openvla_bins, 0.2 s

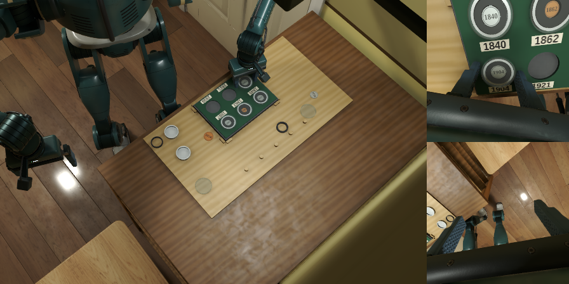R -401 63 1107, -1 40 92, -96 25 -12, 110. L 106 -203 1505, 0 40 92, -93 33 -14, 56. Base. Camera 2141, 1 -40 -92

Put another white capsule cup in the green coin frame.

128 128 128 128 128 128 255 127 126 120 128 128 128 131 128 128 128
